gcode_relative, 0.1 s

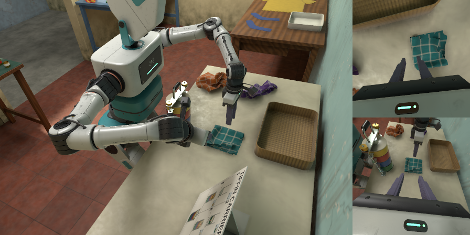R 467 -256 228, 8 70 -71, 99 -11 0, 50. L 516 27 71, 0 0 -100, -10 -99 0, 39. Base. Camera 661 -837 855, -33 67 -66, 92 39 -6

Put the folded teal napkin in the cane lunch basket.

T2 G91 G1 X-0.1 Y-1.2 Z-4.6
